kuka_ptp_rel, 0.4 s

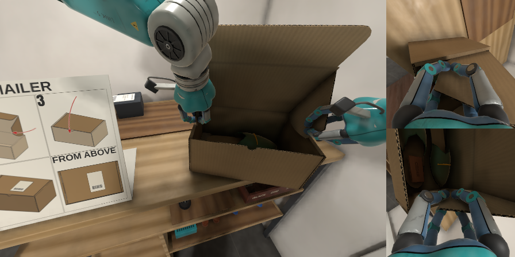R joints 41 45 -54 109 38 -48 96, 512 -110 962, 56 49 -67, 80 -52 29, 8, tips 0 -12 123, 11 0 123, 0 9 123, -8 0 122. L joints 77 44 -91 117 -132 80 156, 451 153 962, 47 9 -88, 44 84 32, 4, tips 0 9 123, 10 0 124, 0 -9 123, -8 0 124. Torso joints 544. Base. Head 24 36. Camera 156 35 1153, 74 33 -59, 41 -91 0

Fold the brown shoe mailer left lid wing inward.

R: PTP_REL {A1 -0.04, A2 0.01, A3 0.03, A4 0.06, A5 -0.03, A6 -0.03, A7 0.01}
R: GRIP(0.0)
R: SET_index({index_x 1.0, index_y 0.0, index_z -0.1})
R: SET_middle({middle_x 0.0, middle_y 1.3, middle_z 0.6})
L: PTP_REL {A1 -0.04, A2 0.66, A3 0.06, A4 0.57, A5 -0.01, A6 -0.01, A7 -0.11}
L: GRIP(20.4)
L: SET_thumb({thumb_x 0.0, thumb_y 10.4, thumb_z -0.6})
L: SET_index({index_x 9.9, index_y 0.0, index_z -0.4})
L: SET_middle({middle_x 0.0, middle_y -10.0, middle_z 0.3})
L: SET_ring({ring_x -11.2, ring_y 0.0, ring_z -0.7})
